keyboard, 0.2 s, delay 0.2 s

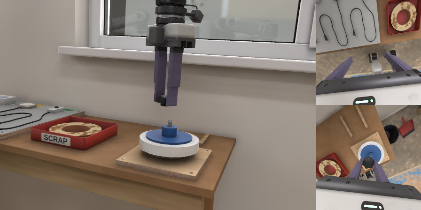R 24 108 666, 0 100 0, 53 0 -84, 41. L -475 72 732, 0 100 0, 93 0 -37, 128. Base. Camera 253, 1 18 98, 100 -6 0

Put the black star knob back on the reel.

R> d1 f10 q1 x40
